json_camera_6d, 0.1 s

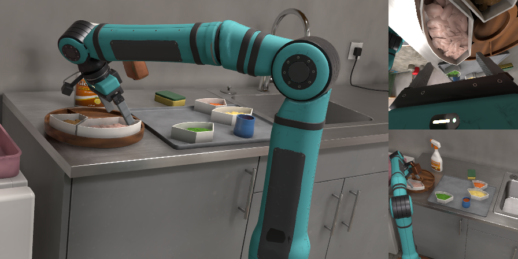R -199 -43 1413, 34 75 58, -57 -32 75, 104. Camera 511, 14 -94 -31
{"arm": {"position": [-0.199, -0.043, 1.413], "rotation": [-0.748, 0.583, -0.317, -0.572, -0.325, 0.753], "gripper": 0.104}}

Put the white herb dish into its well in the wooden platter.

{"arm": {"position": [-0.131, -0.049, 1.445], "rotation": [-0.755, 0.577, -0.311, -0.565, -0.331, 0.756], "gripper": 0.104}}
